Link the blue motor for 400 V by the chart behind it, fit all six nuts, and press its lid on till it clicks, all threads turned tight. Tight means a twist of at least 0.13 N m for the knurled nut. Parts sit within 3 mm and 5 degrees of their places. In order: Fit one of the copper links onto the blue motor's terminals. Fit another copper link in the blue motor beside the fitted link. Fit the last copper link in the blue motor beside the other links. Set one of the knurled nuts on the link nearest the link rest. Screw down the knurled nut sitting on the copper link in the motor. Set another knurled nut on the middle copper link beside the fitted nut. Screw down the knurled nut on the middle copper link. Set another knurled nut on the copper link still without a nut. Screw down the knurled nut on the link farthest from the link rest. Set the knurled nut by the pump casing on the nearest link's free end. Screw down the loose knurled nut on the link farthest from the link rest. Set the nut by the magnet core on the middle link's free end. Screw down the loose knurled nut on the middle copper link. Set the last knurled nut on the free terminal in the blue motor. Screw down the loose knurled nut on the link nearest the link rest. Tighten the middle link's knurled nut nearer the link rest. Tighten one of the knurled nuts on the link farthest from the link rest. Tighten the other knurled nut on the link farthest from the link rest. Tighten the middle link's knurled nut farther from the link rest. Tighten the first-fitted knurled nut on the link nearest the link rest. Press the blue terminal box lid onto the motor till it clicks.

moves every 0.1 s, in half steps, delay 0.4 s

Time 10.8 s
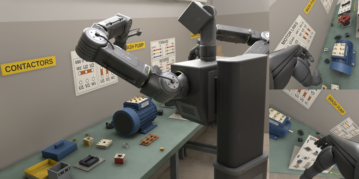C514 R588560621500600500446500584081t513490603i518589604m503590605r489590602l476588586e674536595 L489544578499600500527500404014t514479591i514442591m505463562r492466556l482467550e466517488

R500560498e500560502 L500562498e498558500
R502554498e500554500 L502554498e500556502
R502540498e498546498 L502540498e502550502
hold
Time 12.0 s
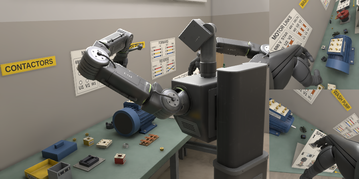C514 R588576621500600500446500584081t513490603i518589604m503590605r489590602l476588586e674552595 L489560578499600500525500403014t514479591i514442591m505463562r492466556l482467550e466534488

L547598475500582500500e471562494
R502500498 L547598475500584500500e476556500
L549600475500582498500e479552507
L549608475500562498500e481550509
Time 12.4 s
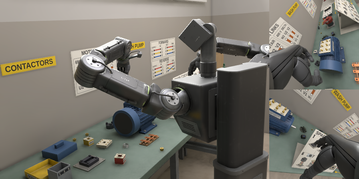C514 R588576621500600500446500584081t513490603i518589604m503590605r489590602l476588586e674552595 L494572576500600500492500400014t514479591i514442591m505463562r492466556l482467550e461543486

L549618477500540498500e483546511
L545628477e487538510
L539634480
L530636483
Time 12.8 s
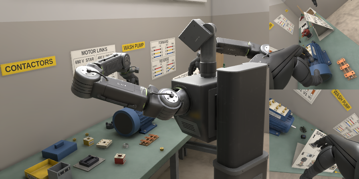C514 R588577621500600500446500584081t513490603i518589604m503590605r489590602l476588586e674552595 L503591572500600500447500415014t514479591i514442591m505463562r492466556l482467550e457551486

L521638489
L511640492e491544532
L507638495
L503620495
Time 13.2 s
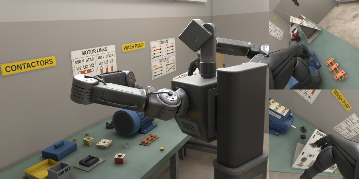C514 R588577621500600500446500584081t513490603i518589604m503590605r489590602l476588586e674552595 L509613569500600500442500418014t514479591i514442591m505463562r492466556l482467550e455558488

L501592496
L501556496
hold
hold
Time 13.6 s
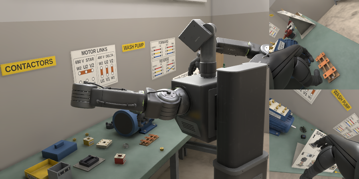C514 R588577621500600500446500584081t513490603i518589604m503590605r489590602l476588586e674552595 L510635569500600499442500418014t514479591i514442591m505463562r492466556l482467550e454566494

L500502498
hold
hold
L500510502
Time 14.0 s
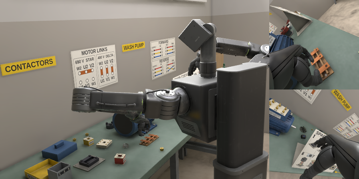C514 R588577621500600500446500584081t513490603i518589604m503590605r489590602l476588586e674552595 L510640568500600500442500418014t514479591i514442591m505463562r492466556l482467550e453569495

L501522504
L501536504
L500542502
L500540502
L500532500
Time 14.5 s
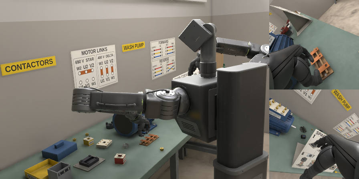C514 R588577621500600500446500584081t513490603i518589604m503590605r489590602l476588586e674552595 L510642569500600500442500418014t514479591i514442591m505463562r492466556l482467550e453570496

L502520498
hold
hold
hold
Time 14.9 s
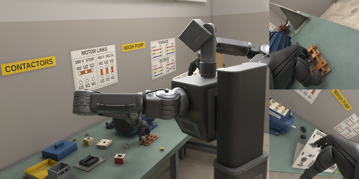C514 R588577621500600500446500584081t513490603i518589604m503590605r489590602l476588586e674552595 L510648569500600500442500418014t514479591i514442591m505463562r492466556l482467550e453573498

hold
hold
hold
L500498500
hold
hold
L500500500
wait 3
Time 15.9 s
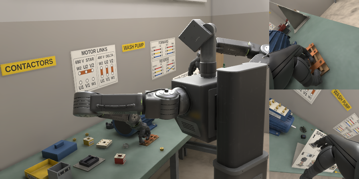C514 R588577621500600500446500584081t513490603i518589604m503590605r489590602l476588586e674552595 L510649570500600500442500418014t514479591i514442591m505463562r492466556l482467550e453574498

Lt500495500i500505501
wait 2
Li501506500
Lt500499500i501506500
Lt500498500i501506500
Lt500501499i500502498r500500499
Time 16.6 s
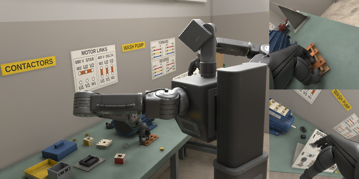C514 R588577621500600500446500584081t513490603i518589604m503590605r489590602l476588586e674552595 L510649570500600500442500418007t514474591i515447592m505464562r492466556l482467550e453574499

Lt501497498i501503497m500500498r500500497l501500498
L502488498m500500497e500488500
L502464498t501495498i501504498e501474496
L502430498i500504499m500500497r500500498l500500498e502460484
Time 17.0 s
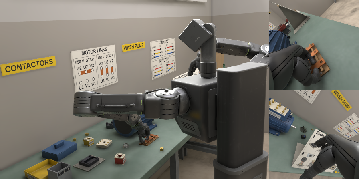C514 R588577621500600500446500584081t513490603i518589604m503590605r489590602l476588586e674552595 L510649570500600500442500418005t514475591i515451593m505464562r492466556l482467550e453574499

L502396498m500500497r500500498l500500498e504446475
L502372498r500500498e507438469
L502360498500500500500m500500497r500500498l500500498e509438464
L500356500e511442468
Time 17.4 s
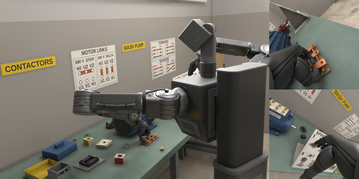C514 R588577621500600500446500584081t513490603i518589604m503590605r489590602l476588586e674552595 L510645570500600500442500418005t515475591i516451591m505464559r492466553l482467548e453571498

L499354506r500500498l500499498
L496362525500500500500
L488376554m500499499r500499498
L480404586
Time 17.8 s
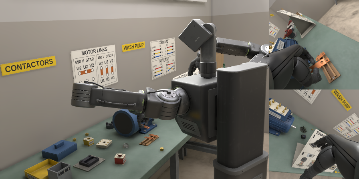C514 R588577621500600500446500584081t513490603i518589604m503590605r489590602l476588586e674552595 L509623570500600500443500418005t515475591i515451592m505463555r492466551l482467546e454561492

L474434611e519464586
L470460628e521476602
L468476636502498500500e524488610
L466486639e529500613
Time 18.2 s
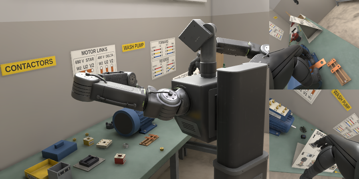C514 R588576621500600500446500584081t513490603i518589604m503590605r489590602l476588586e674552595 L508602577500600500443500418005t515475591i515451592m505463554r492465549l482466544e457553495

L464496639e533512616
L468508622e534520604
L475524593
L484530557
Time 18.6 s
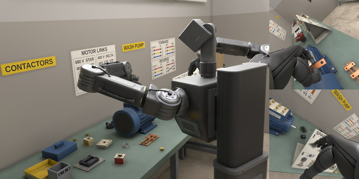C514 R588577621500600500446500584081t513490603i518589604m503590605r489590602l476588586e674552595 L503597599500600499443500418006t515475591i515451592m505462554r492465548l482466544e460550512

L492524527
hold
hold
hold
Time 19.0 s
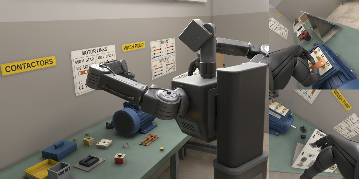C514 R588577622500600500446500584081t513490603i518589604m503590605r489590602l476588586e674552595 L499599616501600499443500418006t515475591i515451592m505462554r492465548l482466544e465554526

hold
hold
L498504500495500491500
L496510503487500480500
L495514505482502472500
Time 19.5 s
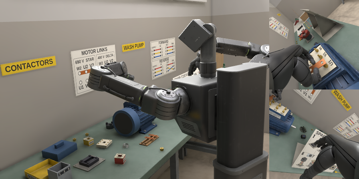C514 R588577621500600500446500584081t513490603i518589604m503590605r489590602l476588586e674552595 L498601618500600500443500418006t515475591i515451592m505462554r492465548l482466544e465555527

L495516505479502471500
L498512502487502478500
hold
hold
hold
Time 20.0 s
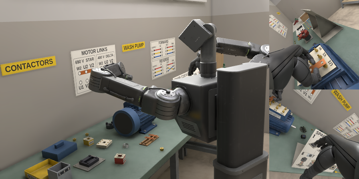C514 R588577621500600500446500584081t513490603i518589604m503590605r489590602l476588586e674552595 L498602618510599493443500418006t515475591i515451592m505462554r492465548l482466544e466560531

hold
hold
L498500498
L498500498500496500500
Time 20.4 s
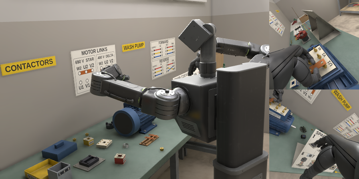C514 R588577621500600500446500584081t513490603i518589604m503590605r489590602l476588586e674552595 L498604618518598488443501418006t515475591i515451592m505462554r492465548l482466544e466562532

L498500498
L498502498
L499504496
L499506496
L499508496
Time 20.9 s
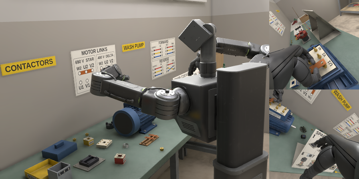C514 R588577621500600500446500584081t513490603i518589604m503590605r489590602l476588586e674552595 L498604619518598488444501417006t515475591i515451592m505462554r492465548l482466544e466562532

L500508498
L502508498
L502510498
L500510498
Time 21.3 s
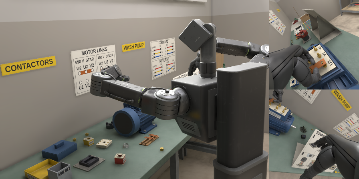C514 R588577621500600500446500584081t513490603i518589604m503590605r489590602l476588586e674552595 L498605618518598489444501417006t515475591i515451592m505462554r492465548l482466544e466562532

L499510496
hold
hold
hold
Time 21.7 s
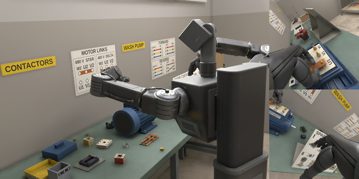C514 R588577621500600500446500584081t513490603i518589604m503590605r489590602l476588586e674552595 L498607619518598488444501417006t515475591i515451592m505462554r492465548l482466544e466563532

L500502498t500497499i500502500
Lt500500501i500501500
Lt500501500i500499500
L500496498t500502500i500498499e505488505
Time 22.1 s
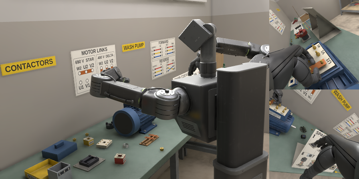C514 R588577621500600500446500584081t513490603i518589604m503590605r489590602l476588586e674552595 L498607618518598489444501417005t515474590i515451592m505462554r492465548l482466544e465563532

L501478494501500504500t500503500i500497499e504478499
L506458485503500506500t500504500i500497500
L523452452503500508500t499504500i499493500m500501503r500501502l500501502
L538460417505500507500t499502500m500500505r500502503l500501503
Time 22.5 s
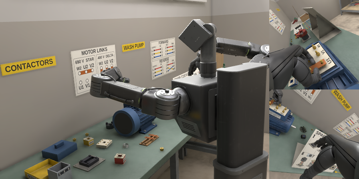C514 R588577621500600500446500584081t513490603i518589604m503590605r489590602l476588586e674552595 L498607619518598488444500417008t515476590i515449592m505462554r492465548l482466544e466563532

L550482389505500507500m500500505r500501505e466468410
L554502377505500505500t500499500m500500505e470470405
L556518372505502505500r500499503l500500501
L556530374503502506500r500500502l500500501
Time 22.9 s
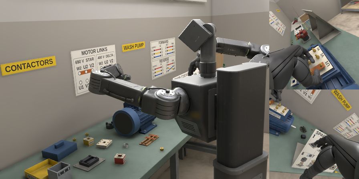C514 R588577622500600500446500584081t513490603i518589604m503590605r489590602l476588586e674552595 L500601613514598490444500417014t514480590i514443592m505463557r492466550l482467546e464558526

L553550383503502506500m500500501l500500501
L547574396503502506500r500500501l501500502e485506442
L537598420503502506500
L526618446503502508500l500500501
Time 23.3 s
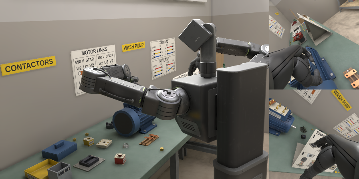C514 R588577621500600500446500584081t513490603i518589604m503590605r489590602l476588586e674552595 L510604591510599494444500417014t514479590i514442592m505463562r492466554l482467548e459553511

L516628469503502508500l500500501
L508632485503502508500
L505614491505502505500e497546533
L503590493505500505500
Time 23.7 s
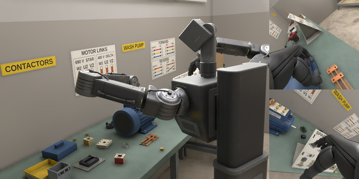C514 R588577621500600500446500584081t513490603i518589604m503590605r489590602l476588586e674552595 L515617579506600496444500417014t514479590i514442592m505463562r492466555l482467549e457556504

L501554496505500505500
L501526496
hold
hold
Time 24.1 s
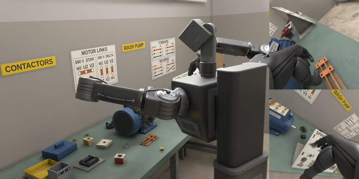C514 R588577622500600500446500584081t513490603i518589604m503590605r489590602l476588586e674552595 L516638578502600498443500418014t514479590i514442592m505463562r492466555l482467550e456563509

hold
hold
L498510500
L498522502502500502500
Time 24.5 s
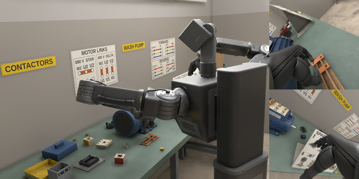C514 R588577621500600500446500584081t513490603i518589604m503590605r489590602l476588586e674552595 L516640577501600499443500418014t514479590i514442592m505463562r492466555l482467550e456565509

L498536502
L500542502
L500538500
L502530498
L500518498
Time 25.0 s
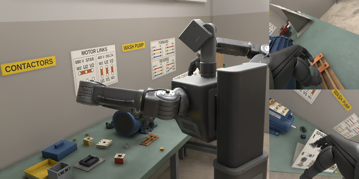C514 R588577621500600500446500584081t513490603i518589604m503590605r489590602l476588586e674552595 L516644578500600500443500418014t514479590i514442592m505463562r492466555l482467550e456567510

hold
hold
hold
hold
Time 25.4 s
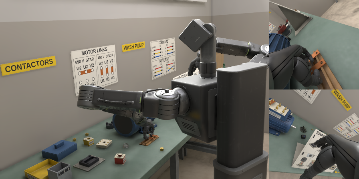C514 R588577621500600500446500584081t513490603i518589604m503590605r489590602l476588586e674552595 L516649578500600500443500418014t514479590i514442592m505463562r492466555l482467550e455572511

Lt501495500i501505500
hold
Lt500496500i500505500
Lt500498500i500505500
Li501505500
Lt500499500i501505500
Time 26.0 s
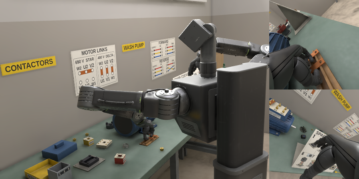C514 R588577621500600500446500584081t513490603i518589604m503590605r489590602l476588586e674552595 L516649578500600500443500418009t515476590i515445592m505463562r492466555l482467550e455572511

Lt500502499i500501499
Lt500498498i500503498m500500499r500500499l500500499
Lt500497498m500500497r500500497l500500498
Li501504498
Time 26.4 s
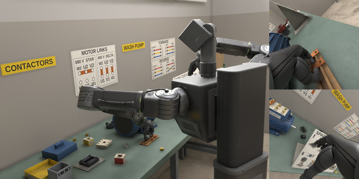C514 R588577621500600500446500584081t513490603i518589604m503590605r489590602l476588586e674552595 L516649578500600500443500418006t515474591i515450592m505463562r492466555l482467550e455572511

L502488498t501496499m500500497l501500498
L502466498m500500497r500500498l501500498
L502434498t500496499r500500498e505448491
L500400498m500500497r500500498l500500498
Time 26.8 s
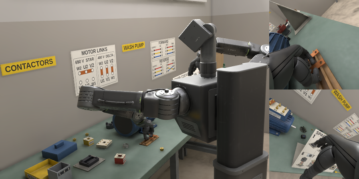C514 R588577621500600500446500584081t513490603i518589604m503590605r489590602l476588586e674552595 L516649578500600500443500418006t515475590i515450591m505463560r492466553l482467549e455572511

L502376498
L502364498m500500498r500499498l500500498
L502360500
L501360504
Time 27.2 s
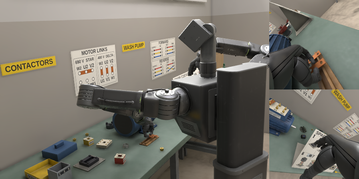C514 R588577621500600500446500584081t513490603i518589604m503590605r489590602l476588586e674552595 L516641578500600500443500418006t515475591i516450591m505463557r492466551l483467546e456565510

L496362517e515446482
L491370538r499499499l500499500e516452502
L483386563e521460529
L477408590
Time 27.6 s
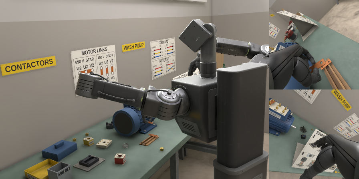C514 R588577621500600500446500584081t513490603i518589604m503590605r489590602l476588586e674552595 L516618579500600500443500418006t514475591i516450591m505463555r492466549l482467544e457554504

L472428609
L469446620
L468458626e534502596
L467466628e541506601
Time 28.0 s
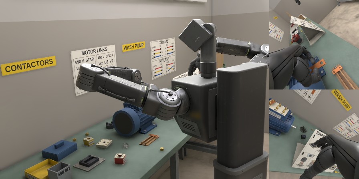C514 R588577621500600500446500584081t513490603i518589604m503590605r489590602l476588586e674552595 L514601585500600500443500418006t514475591i516450591m505463555r491465548l482466544e460547506

L468488624e543516601
L470520614
L477550588
L484566553
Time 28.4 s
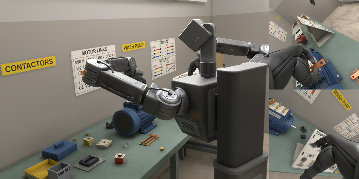C514 R588577621500600500446500584081t513490603i518589604m503590605r489590602l476588586e674552595 L508591608501600499443499418006t514475591i516450591m505463555r491465548l482466544e466547521

L491560524
L497540505
hold
hold
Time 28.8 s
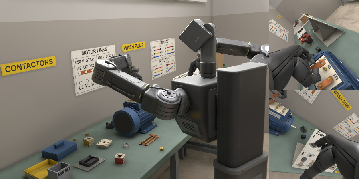C514 R588577622500600500446500584081t513490603i518589604m503590605r489590602l476588586e674552595 L504596624501600499443500418006t514475591i516450591m505463555r491465548l482466544e471552535

hold
hold
L496508499500492500500t501496498i500503499l500499499
L494514499500488500500
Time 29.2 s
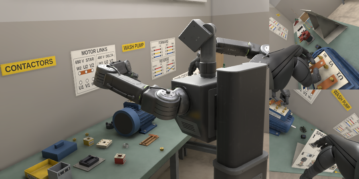C514 R588577621500600500446500584081t513490603i518589604m503590605r489590602l476588586e674552595 L504601625500600500443500418006t514475591i516450591m505463555r491465548l482466544e471555535

L494514499500488500500t501495497i500504499
hold
hold
L500500498
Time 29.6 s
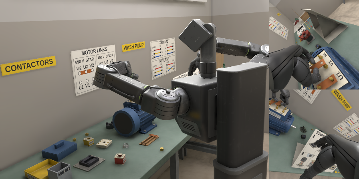C514 R588577621500600500446500584081t513490603i518589604m503590605r489590602l476588586e674552595 L503602626500600500446500416006t515475590i515450592m505463555r491465548l482465544e470555535

hold
Li501506497
L500498498502502500500
L500498498500508500500
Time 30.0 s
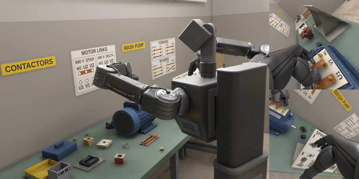C514 R588577622500600500446500584081t513490603i518589604m503590605r489590602l476588586e674552595 L503603626500600500448500415005t515474590i515450593m505463555r491465548l482465544e470555535

L500500498500510500500
L500504498
L502508498
L502508498e502498502
L500508498
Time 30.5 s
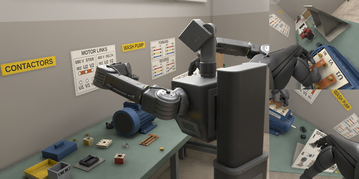C514 R588577621500600500446500584081t513490603i518589604m503590605r489590602l476588586e674552595 L503603626500600500446500416005t515474590i515450593m505463555r491465548l482465544e470556536

L499508496
L500512498
L500510498
L500510498
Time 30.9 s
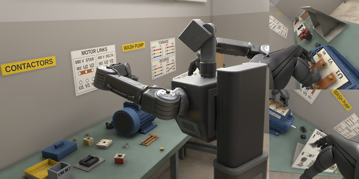C514 R588577621500600500446500584081t513490603i518589604m503590605r489590602l476588586e674552595 L503604626500600500444500417005t515474590i515450593m505463555r491465548l482465544e470556536

L502508498
L502506498t500496499
hold
hold
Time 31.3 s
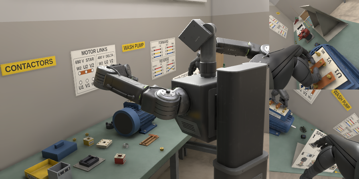C514 R588577621500600500446500584081t513490603i518589604m503590605r489590602l476588586e674552595 L503606626500600500444500417005t515474590i515450592m505463555r491465548l482465544e470556536

hold
hold
Lt500497499i501503499
Lt500500499i500500501
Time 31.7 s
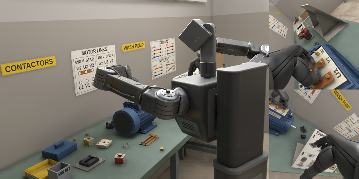C514 R588577621500600500446500584081t513490603i518589604m503590605r489590602l476588586e674552595 L503607626500600500444500417006t515475591i515451592m505463555r491465548l482465544e470557536

Lt500501500i500499500
L499496496t500502500i499498500
L501478494t500503500i499497499
L504458487t499505501i499492500m500500502r500500502l500500501
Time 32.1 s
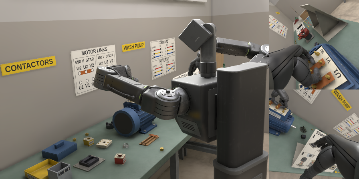C514 R588577621500600500446500584081t513490603i518589604m503590605r489590602l476588586e674552595 L503607626500600500444500417006t515475591i515451592m505463555r491465548l482465544e470557536

L518444459t499503500i499493500m500500505r500501504l500500503
L532444427t499501500m500500505r500501503l500502504e482454444
L545456396m500500505l500501502e477448427
L551472381r500500502l500500501
